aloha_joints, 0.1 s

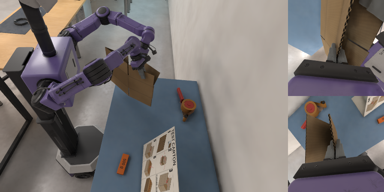R joints 125 4 64 83 75 98 77, 542 0 333, 34 -24 -91, -59 -81 0, 7. L joints 115 34 65 79 105 110 -49, 501 129 323, -38 -30 -87, -69 -54 48, 7. Torso joints 796. Base. Camera 419 -774 1054, 11 64 -76, 99 -11 6
[2.006, 0.589, 1.136, 1.387, 1.827, 1.928, -0.857, 0.08, 2.183, 0.070, 1.118, 1.448, 1.310, 1.704, 1.337, 0.08, 0.796, 0.000, 0.000, 0.000]

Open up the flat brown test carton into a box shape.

[2.054, 0.633, 1.121, 1.464, 1.777, 1.891, -0.815, 0.00, 2.193, 0.165, 1.150, 1.584, 1.292, 1.597, 1.207, 0.00, 0.796, 0.000, 0.000, 0.000]
